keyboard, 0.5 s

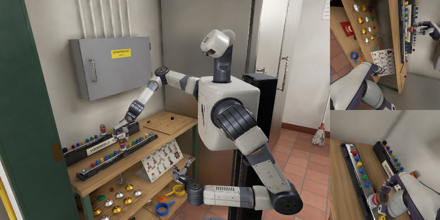R -285 561 1056, 0 100 1, -100 0 9, 33, tips 15 23 124, 23 71 126, 7 70 125, -10 40 66, -21 39 59. L 63 609 859, 23 -26 94, 67 -66 -34, 96, tips 15 12 123, 21 -106 124, 4 -106 125, -13 -107 122, -28 -104 102. Base. Camera 662, -2 34 94, 100 4 0

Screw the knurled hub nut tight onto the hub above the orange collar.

R> e1 x10 thumb 1 5 0 index 0 -5 0 middle 0 -5 0
